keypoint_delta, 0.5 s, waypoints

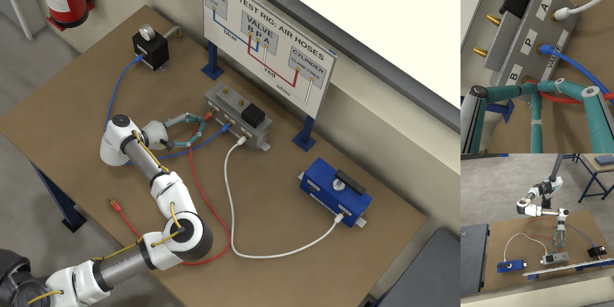R -42 1500 876, 77 38 52, -31 93 -22, 3, tips 0 -6 198, 7 3 199, -9 4 199. Base. Camera 1556, 3 89 46, 100 -3 0

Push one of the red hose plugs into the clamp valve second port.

R504504501498496505501488507t500504499i492497497m510495497 B500500500
